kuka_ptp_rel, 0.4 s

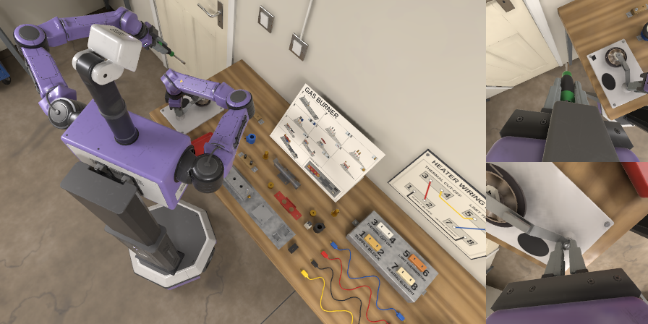R joints 88 3 74 86 63 88 127, 422 85 53, 0 0 -100, -93 -37 0, 15. L joints 120 58 53 98 102 51 131, 602 239 211, 40 -42 -82, -85 -50 -16, 25. Torso joints 819. Base. Camera -275 -451 1250, 44 13 -89, 40 -92 7

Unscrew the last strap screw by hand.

R: PTP_REL {A1 -0.93, A2 -0.25, A3 -0.49, A4 -0.69, A5 -0.44, A6 -0.75, A7 0.11}
L: GRIP(9.0)
